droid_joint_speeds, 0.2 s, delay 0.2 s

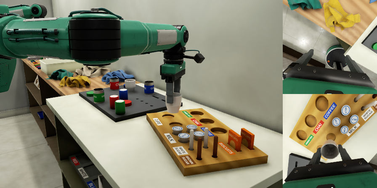R joints 72 92 -74 100 -90 87 -92, 450 -616 123, 0 0 -100, -98 -19 0, 57. L joints 105 58 -92 113 102 -97 56, 517 287 241, 0 0 -100, 0 -100 0, 110. Torso joints 584. Base. Camera -272 -1045 378, 75 60 -28, 62 -79 -2

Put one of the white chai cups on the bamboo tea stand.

[-0.04, 0.00, -0.03, -0.02, -0.01, -0.07, -0.02, 0.52, 0.00, 0.00, 0.00, 0.00, 0.00, 0.00, 0.00, 0.00, 0.000, 0.000, 0.000, 0.00]
